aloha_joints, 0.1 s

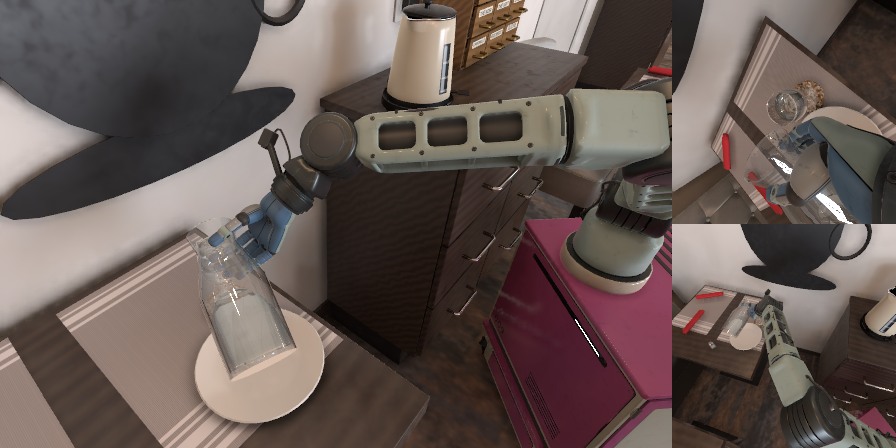R joints -48 49 -64 79 87 44 97, 1107 163 197, 81 59 -8, 11 -28 -96, 49, tips 7 11 104, 19 69 105, 5 75 105, -9 80 101, -21 83 88. Camera 975 586 585, -6 -77 -64, -100 7 1
[-0.836, 0.852, -1.110, 1.371, 1.521, 0.773, 1.690, 0.61, 0.007, 0.011, 0.104, 0.019, 0.069, 0.105, 0.005, 0.075, 0.105, -0.009, 0.080, 0.101, -0.021, 0.083, 0.088]

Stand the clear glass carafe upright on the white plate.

[-0.897, 0.864, -1.154, 1.386, 1.475, 0.693, 1.658, 0.42, 0.016, 0.052, 0.090, 0.018, 0.044, 0.100, 0.004, 0.058, 0.103, -0.010, 0.072, 0.102, -0.023, 0.080, 0.090]
